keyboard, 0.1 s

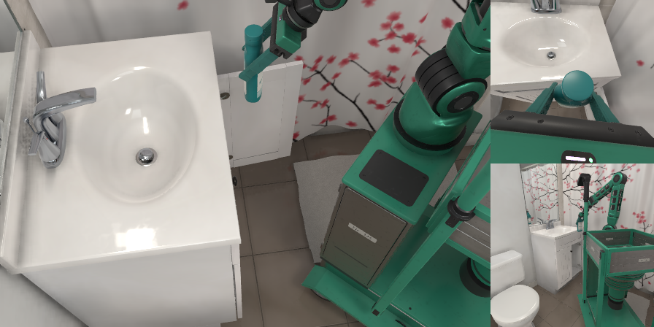R 1 840 783, -59 81 5, 9 0 100, 75. Camera 1821, 0 86 52, 100 0 0

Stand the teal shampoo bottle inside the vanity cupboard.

> a1 f11 w19 x10
